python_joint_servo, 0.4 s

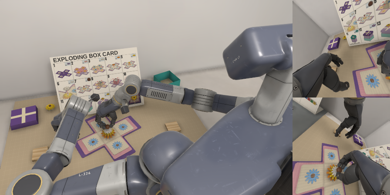R joints -14 68 -57 53 57 -64 -8, 537 205 74, 0 0 -100, 44 90 0, 15, tips 15 32 124, 24 62 125, 6 62 125, -10 41 61, -21 40 55. L joints 66 86 -91 96 54 -69 61, 544 360 107, 0 0 -100, -91 -42 0, 60, tips 15 -9 125, 24 -85 126, 6 -84 125, -10 -40 66, -22 -39 59. Torso joints 538. Camera -149 405 816, 67 -38 -64, -48 -87 2
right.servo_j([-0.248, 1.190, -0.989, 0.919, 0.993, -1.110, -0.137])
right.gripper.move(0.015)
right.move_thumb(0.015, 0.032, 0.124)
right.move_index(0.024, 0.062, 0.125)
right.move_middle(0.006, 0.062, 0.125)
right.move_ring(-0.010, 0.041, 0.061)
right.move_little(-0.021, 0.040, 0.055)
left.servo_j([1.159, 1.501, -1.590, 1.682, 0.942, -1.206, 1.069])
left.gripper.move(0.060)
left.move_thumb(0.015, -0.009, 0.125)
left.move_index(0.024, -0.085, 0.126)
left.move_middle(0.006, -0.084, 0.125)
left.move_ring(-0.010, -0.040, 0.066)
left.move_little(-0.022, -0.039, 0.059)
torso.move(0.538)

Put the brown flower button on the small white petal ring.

right.servo_j([-0.248, 1.183, -0.991, 0.919, 0.989, -1.104, -0.139])
right.gripper.move(0.000)
right.move_thumb(0.016, 0.035, 0.124)
right.move_index(0.023, 0.060, 0.124)
right.move_middle(0.006, 0.060, 0.124)
left.servo_j([1.160, 1.501, -1.590, 1.682, 0.942, -1.205, 1.068])
left.move_ring(-0.010, -0.041, 0.065)
left.move_little(-0.021, -0.039, 0.059)
